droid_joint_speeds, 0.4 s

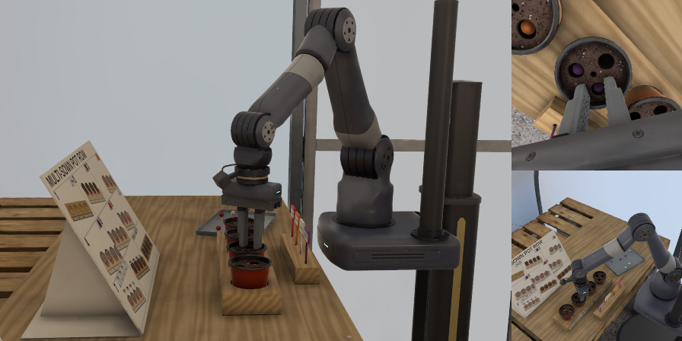R joints -46 38 83 0 58 -12, 388 345 87, 0 0 -100, 86 -52 0, 20. Torso joints 514. Base. Camera 501 1541 447, -10 -98 -18, -100 10 2

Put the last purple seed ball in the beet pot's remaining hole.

[0.03, -0.12, -0.01, 0.01, 0.13, -0.03, 0.82, 0.000, 0.000, 0.000, 0.000]
